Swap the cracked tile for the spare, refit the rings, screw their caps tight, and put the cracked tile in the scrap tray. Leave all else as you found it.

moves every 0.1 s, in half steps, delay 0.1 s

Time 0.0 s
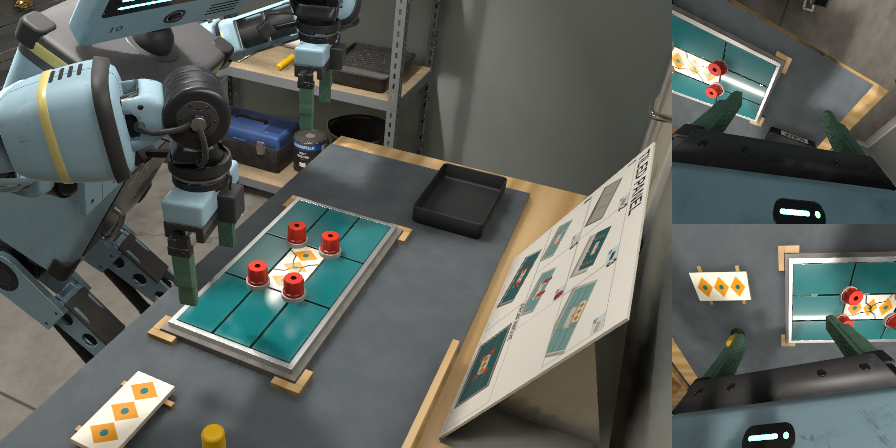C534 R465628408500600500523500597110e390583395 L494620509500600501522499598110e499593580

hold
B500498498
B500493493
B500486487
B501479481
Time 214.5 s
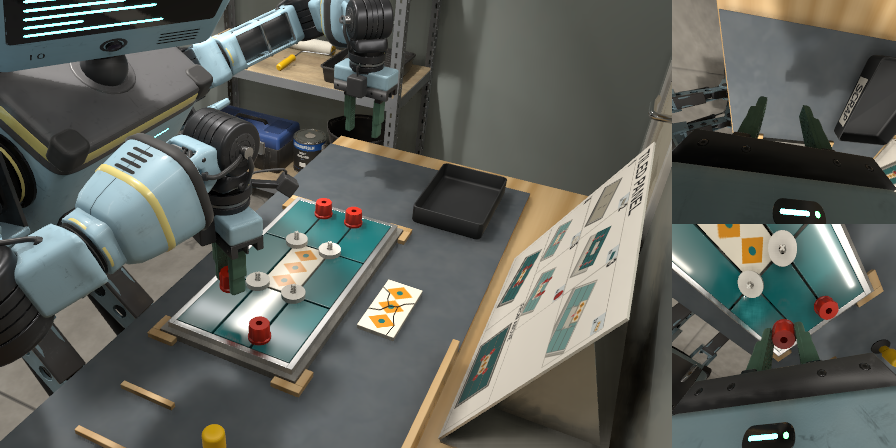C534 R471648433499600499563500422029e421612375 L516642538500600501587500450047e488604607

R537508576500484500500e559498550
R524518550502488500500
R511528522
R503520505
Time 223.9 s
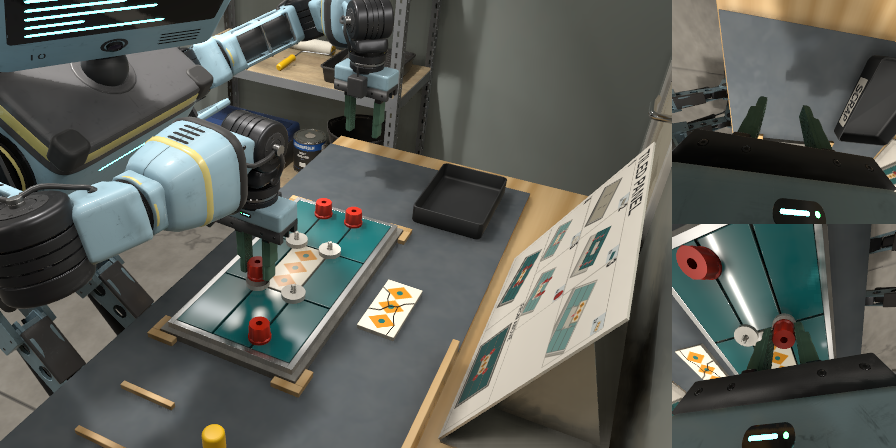C534 R475655442500600500425500566029e427601382 L516642538500600501587500450047e488604607

R500500500500620500500
R500500500500620500500e493476504
R500500500500620500500
R500500500500620500500e493476505
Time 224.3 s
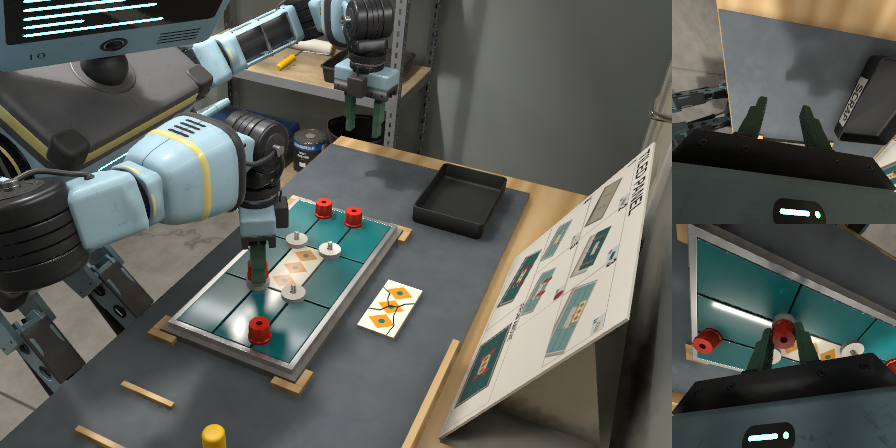C534 R475655442499600500505500600029e426596384 L516642538500600501587500450047e488605607

R500500500500620500500
R500500500500620500500e493474507
R500500500500620500500
R500500500500620500500e492470510
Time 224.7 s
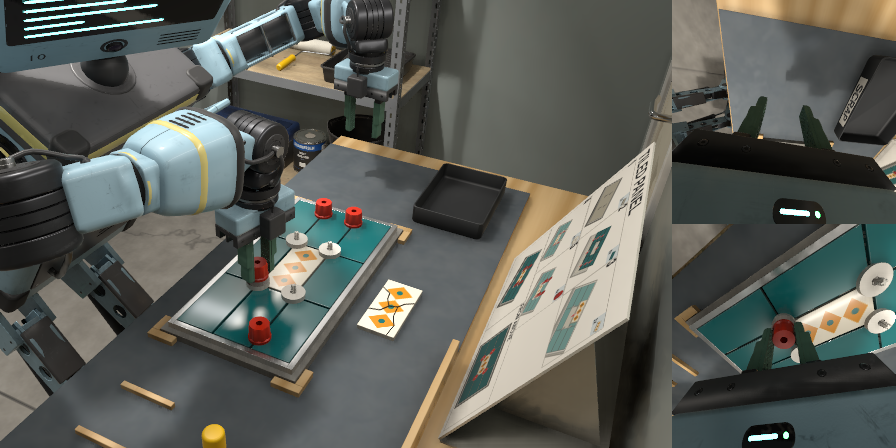C534 R475655442499600500581501558029e425590385 L516642538500600501587500450047e488604607

R500500500500620500500
R500500500500618500500
R500500500500582500500
R500500500500532500500
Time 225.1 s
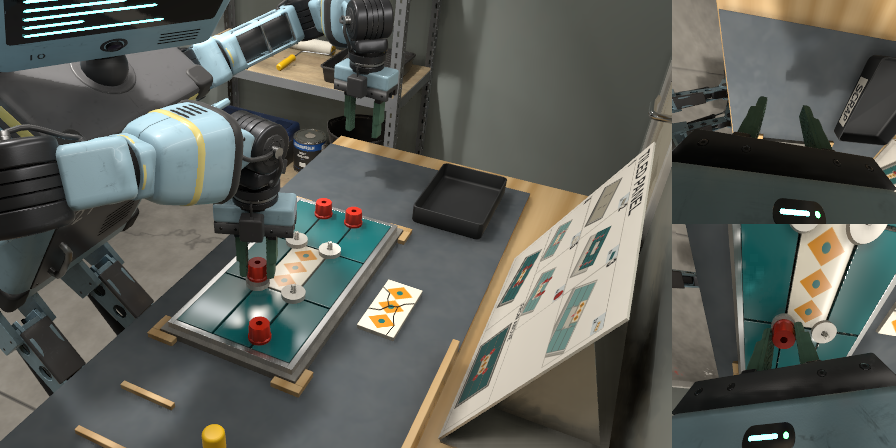C534 R475655442499600500597501477029e423586387 L516642538500600501587500450047e488604607

hold
hold
R500498500500500500514
R500498500500500500510
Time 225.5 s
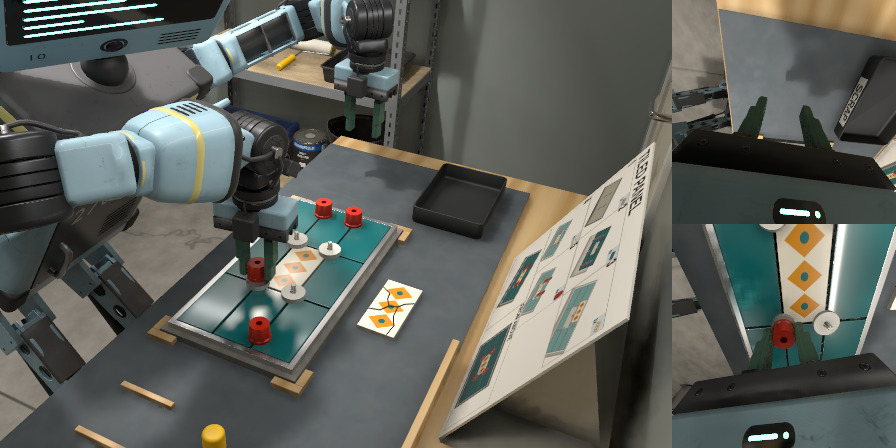C534 R475655442499600500596501470030e423585387 L516642538500600501587500450047e488604607

R500500500
hold
R500500500500482500500e500498502
R500500500500436500500
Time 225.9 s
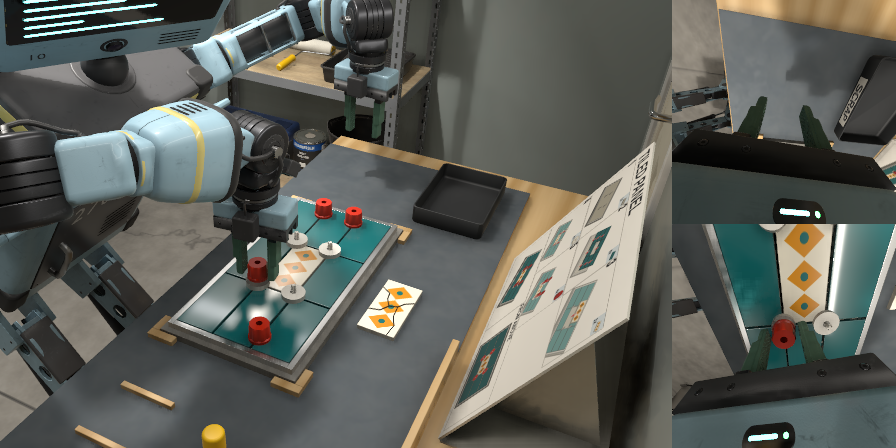C534 R475655442499600500596501472039e423585387 L516642538500600501587500450047e488604607

R500500500500396500500
R500502500500382500500e506526489
R500500500500380500500
R500500500500380500500
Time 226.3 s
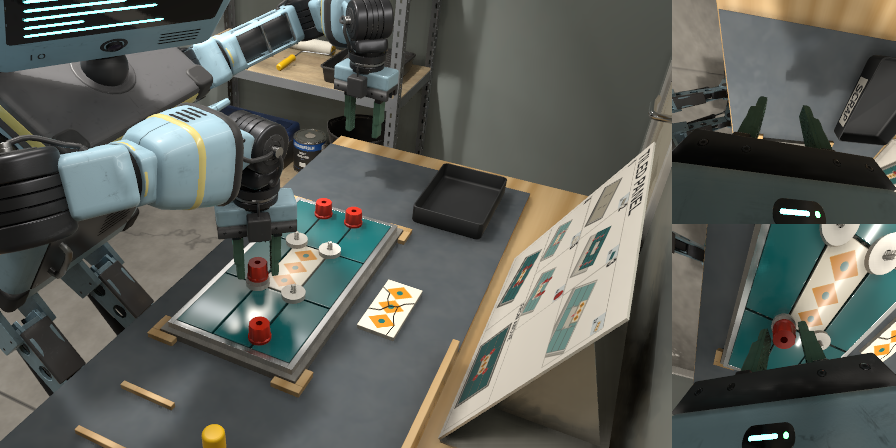C534 R475655442500600500590500544039e425591385 L516642538500600501587500450047e488604607

R500500500500380500500e504524491
R500500500500380500500
R500500500500378500500e505520495
R500500500500380500500
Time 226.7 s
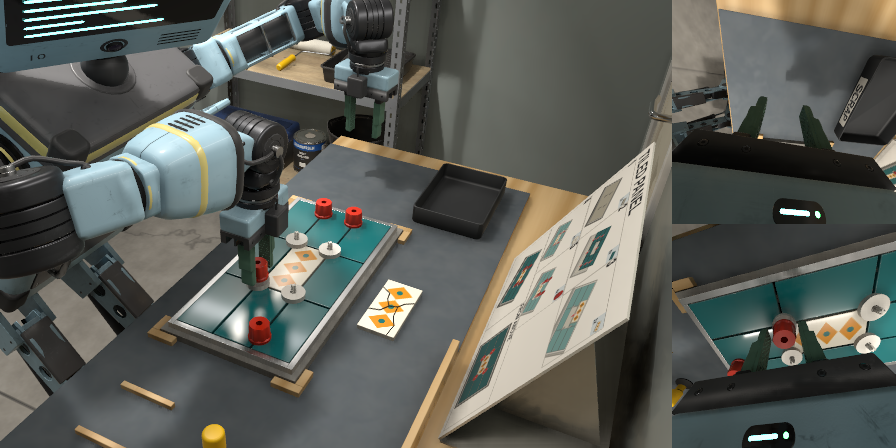C534 R475655442499600500521500598039e426596383 L516642538500600501587500450047e488604607

R500500500500380500500
R500500500500380500500e505520497
R502500500500380498500
R500500500500380500500e504516497
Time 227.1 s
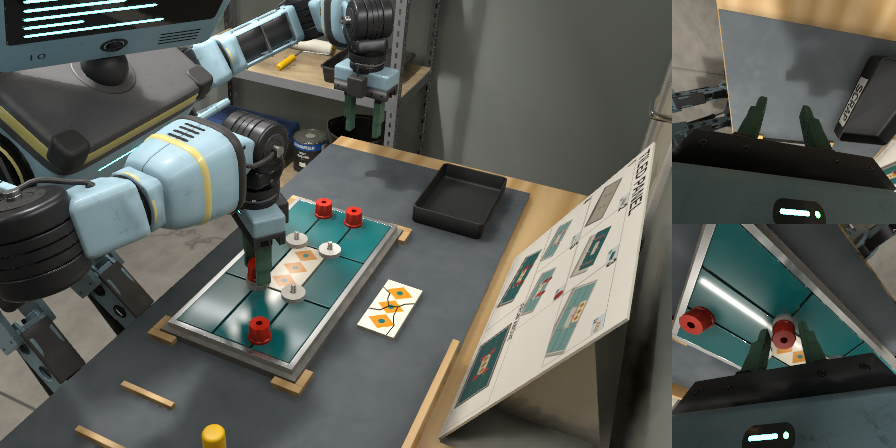C534 R475655442500600500428500570039e427601382 L516642538500600501587500450047e488604607

R498502500498380500500
R500502500498380500500
R500500500500380500500e504518497
R500500500500380500500
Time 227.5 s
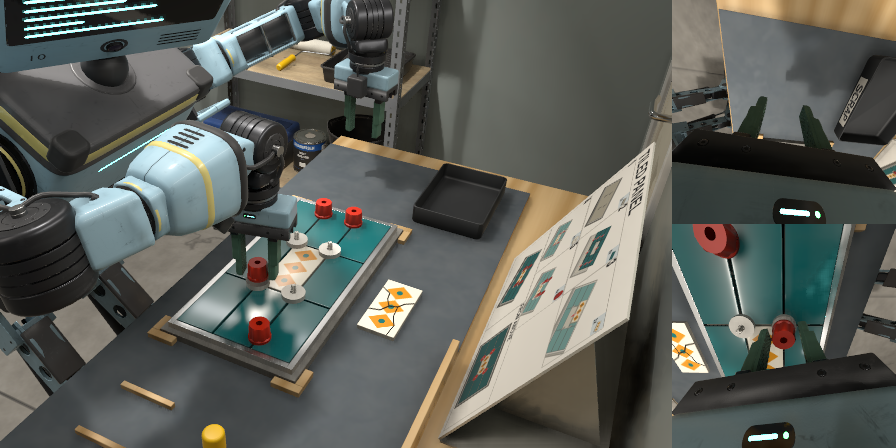C534 R475655442499600500400499498039e428605382 L516642538500600501587500450047e488605607

R500500500500380500500e502512498
R500500500500380500500
R500498500500380500500
R500500500500380500500e504512501
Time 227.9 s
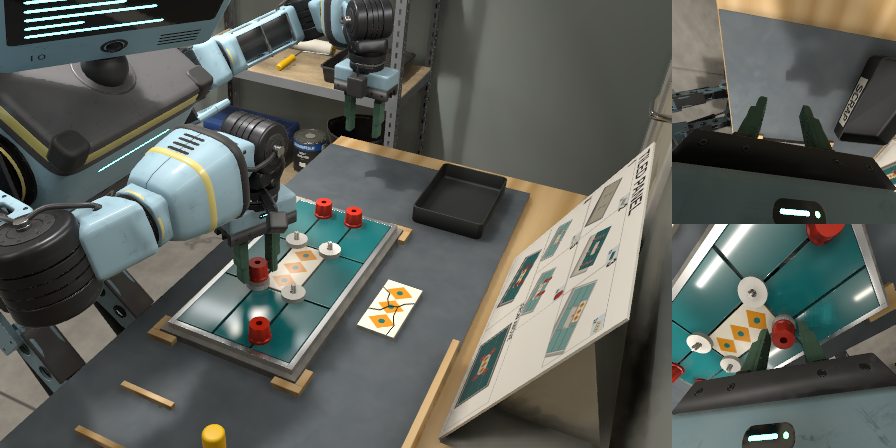C534 R475655442499600500439500421039e429609382 L516642538500600501587500450047e488605607

R500502500500380500500
R500500500500380500500
R500500500500398500461e504510499
R500500500500444500500
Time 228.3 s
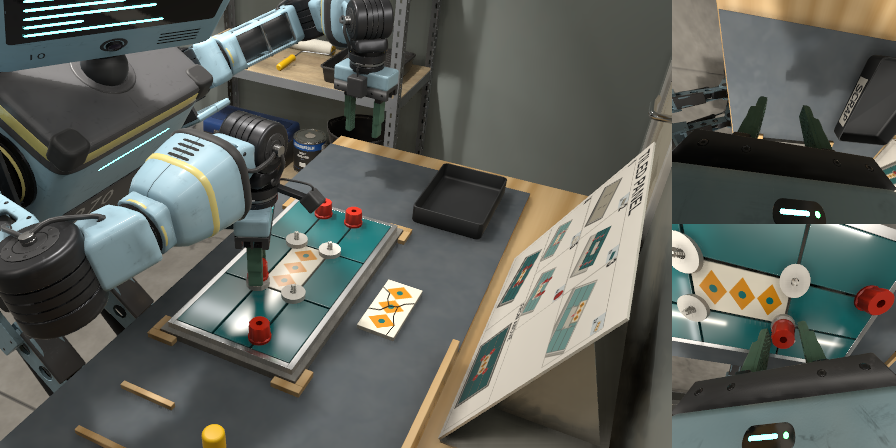C534 R475655442499600500530500405029e429612382 L516642538500600501587500450047e488604607

R500500500500484500500
hold
R500500500500518500500
R500500500500564500500
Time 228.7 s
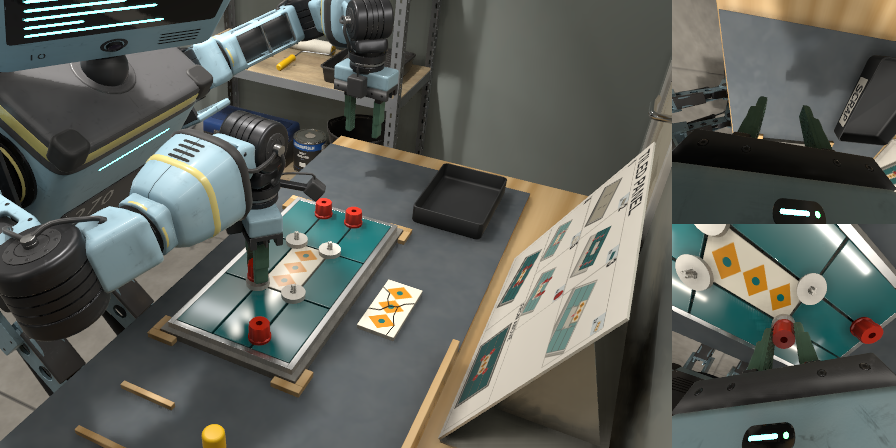C534 R475655442499600500535500406027e429611382 L516642538500600501587500450047e488604607

R500500500500604500500e496488499
R500500500500618500500
R500500500500620500500e496482501
R500500500500620500500
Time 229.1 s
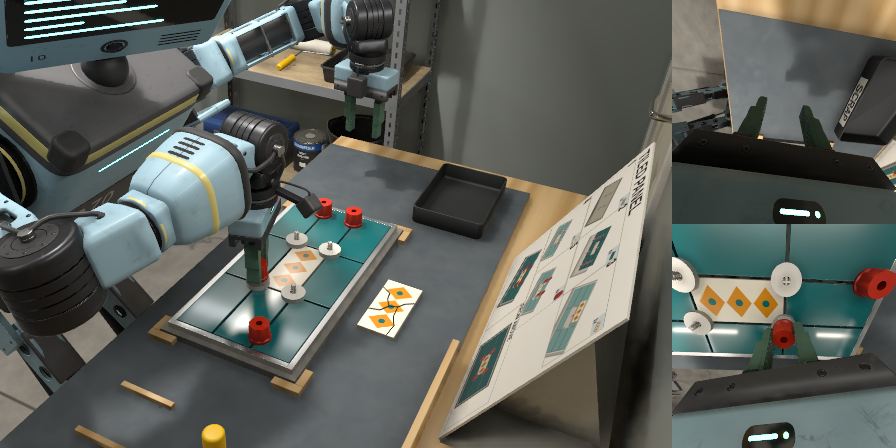C534 R475655442499600500452500412027e429609382 L516642538500600501587500450047e488605607

R500500500500620500500
R500500500500620500500e496484501
R500500500500620500500
R500500500500620500500e494478501
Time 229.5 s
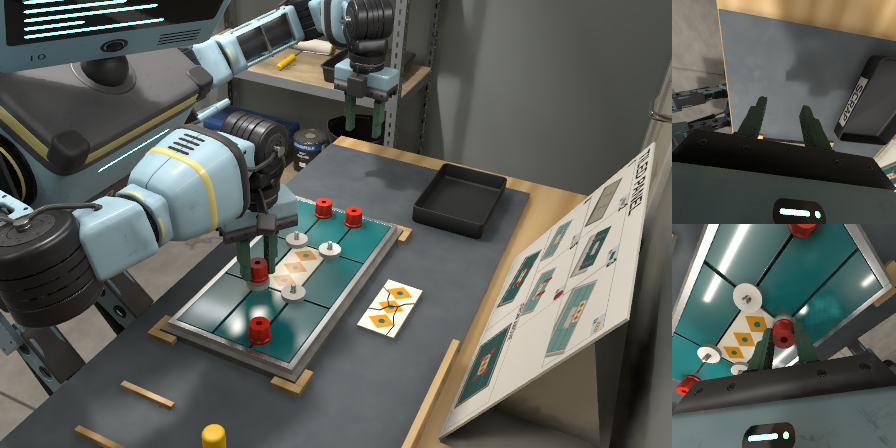C534 R475655443499600500404500472027e428606382 L516642538500600501587500450047e488604607

R500500500500620500500
R500500500500620500500
R500500500500620500500e497480505
R500500500500620500500
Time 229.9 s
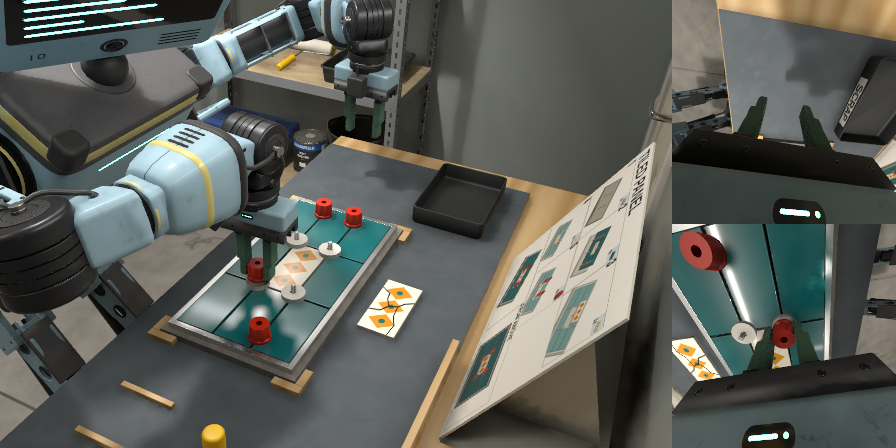C534 R475656442500600500418500557027e427602382 L516642538500600501587500450047e488605607

R500500500500622500500e495476505
R500500500500620500500
R500500500500620500500
R500500500500620500500e495478505
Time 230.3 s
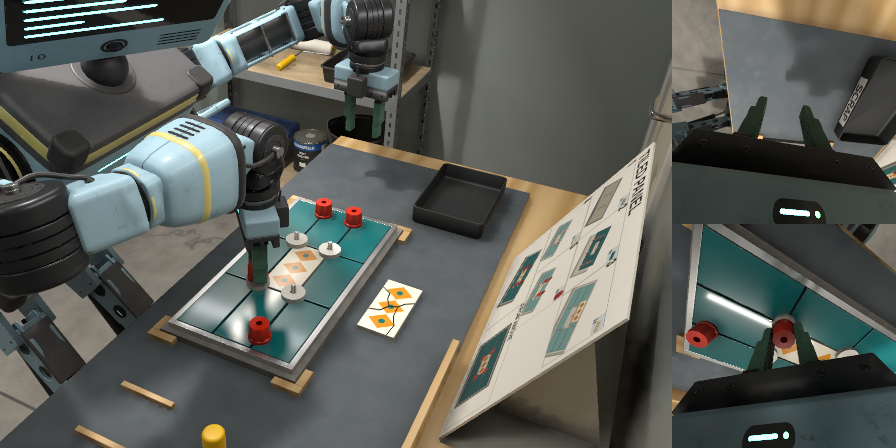C534 R475656442500600500505500600027e426597383 L516642538500600501587500450047e488605607

R500500500500620500500
R500500500500620500500e493472507
R500500500500620500500
R500500500500620500500e494474509
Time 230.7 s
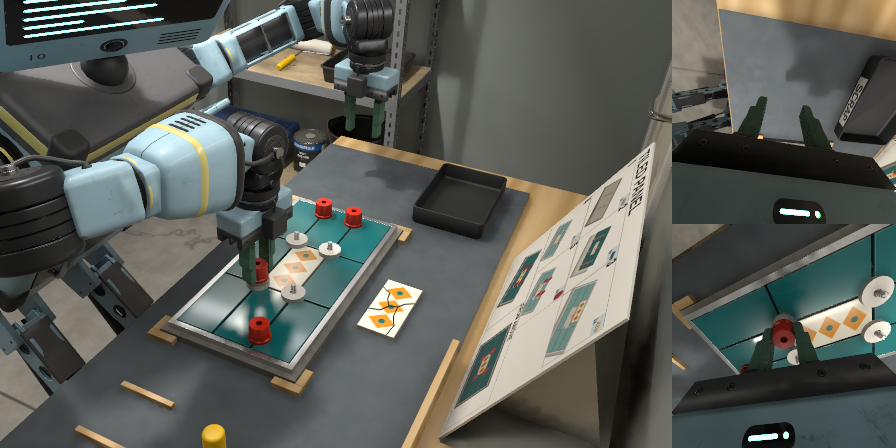C534 R475656442500600500574501567027e425592385 L516642538500600501587500450047e488604607

R500500500500620500500
R500500500500620500500e492470512
R500500500500602500500
R500500500500556500500
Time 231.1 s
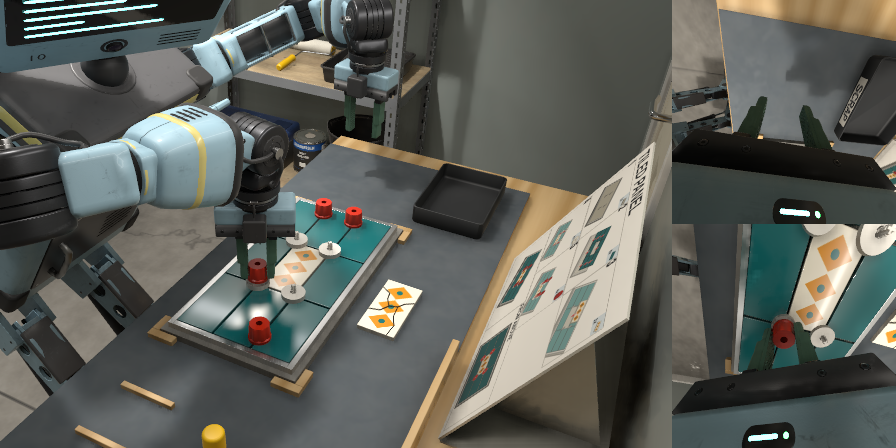C534 R475656442499600500599501485027e424586387 L516642538500600501587500450047e488605607

R500500500500518500500
hold
hold
R500500500500498500515
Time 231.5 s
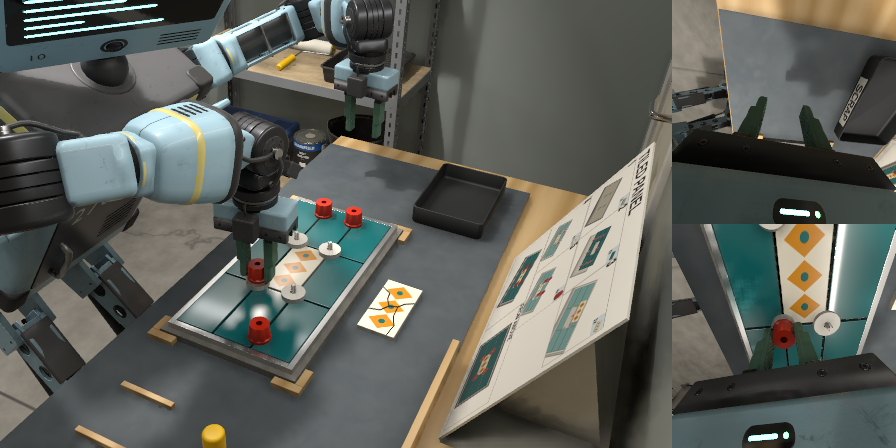C534 R475656442499600500595500470027e423586387 L516642538500600501587500450047e488605607

R500500500500498500511
R500500500500500500500
hold
R500500500500482500500
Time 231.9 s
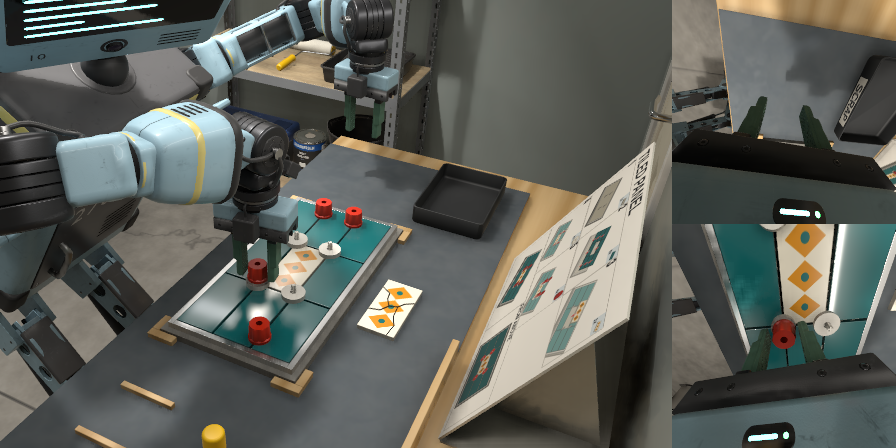C534 R475656442499600500596500470038e423586387 L516642538500600501587500450047e488605607

R500500500500436500500
R500500500500396500500e504522489
R500500500500382500500
R500500500500380500500e504524489
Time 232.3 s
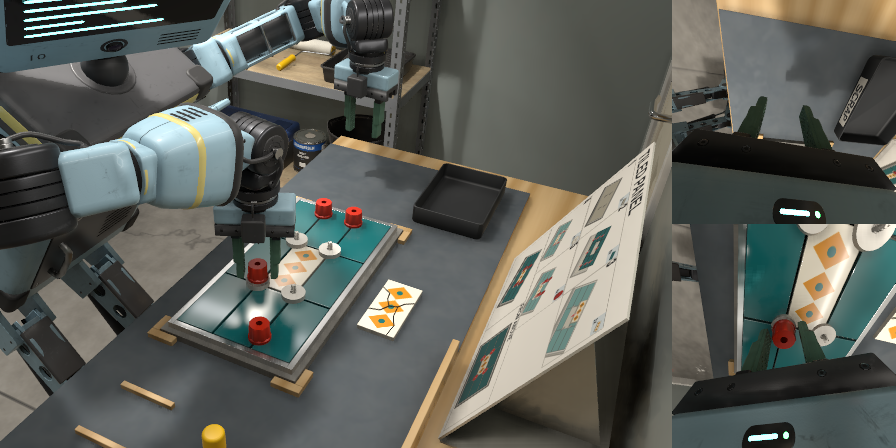C534 R475656442500600500597501524038e424590385 L516642538500600501587500450047e488604607

R500502500500380500500
R500500500500380500500e504524491
R500500500500380500500
R500500500500380500500e505520495
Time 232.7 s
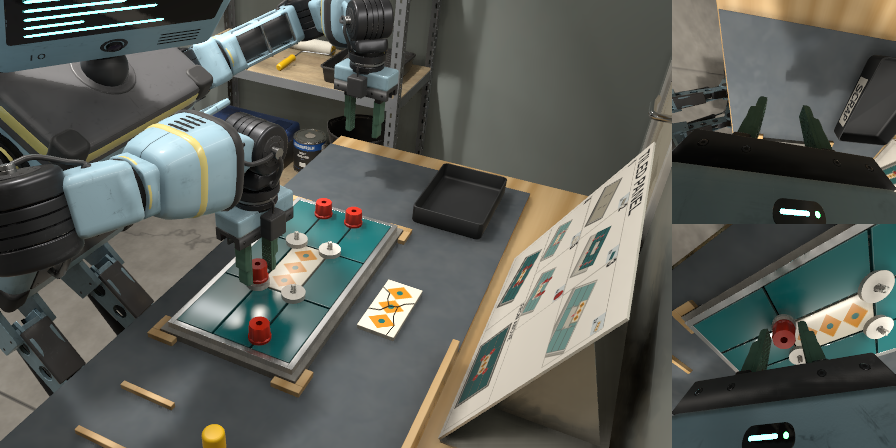C534 R475656442500600500542500591038e426596383 L516642538500600501587500450047e488604607

R500502500500380500500
R500500500498380500500
R500500500498380500500e505520497
R500500500500380500500
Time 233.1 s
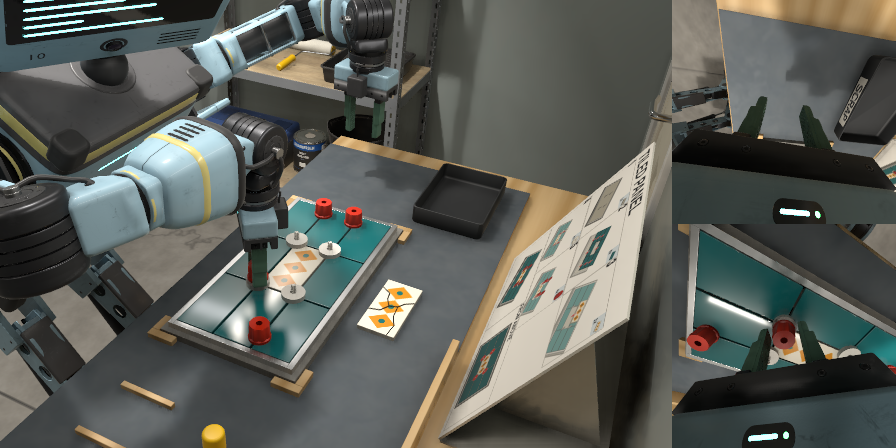C534 R475656442500600500455500589038e427601382 L516642538500600501587500450047e488604607

R500500500500380500500e504516497
R500500500500380500500
R500500500500380500500e504514499
R500502500500380500500
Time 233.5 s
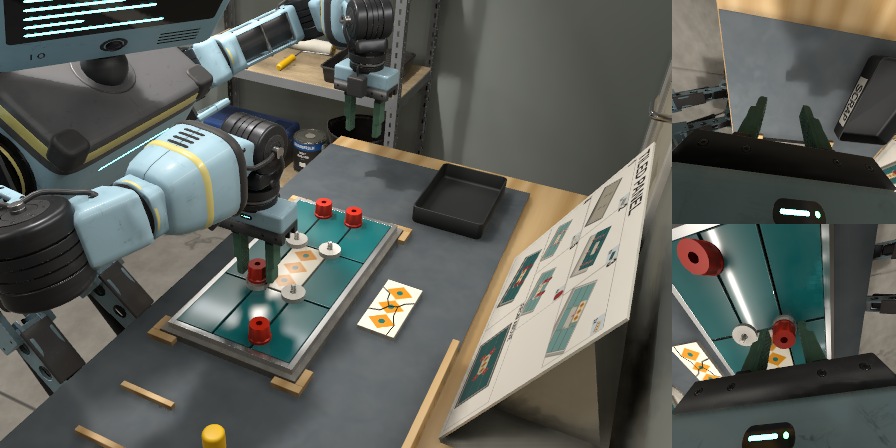C534 R475656443500600500402500520038e428604382 L516642538500600501587500450047e488604607

R500500500500380500500
R500500500500380500500e504516499
R500500500500380500500
R500500500500380498500e502510500
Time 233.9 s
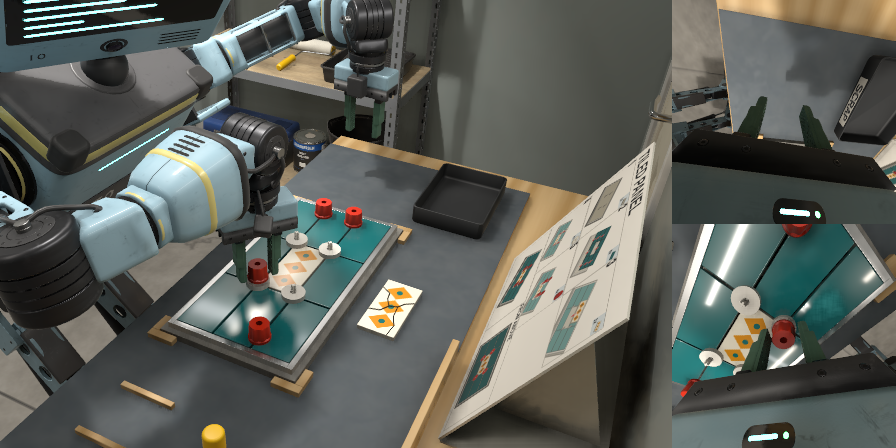C534 R475656442499600500423500436038e428608382 L516642538500600501587500450047e488604607

R500500500500380498500
R500500500500380500500
R500500500500380500500e504514501
R500500500500398500461
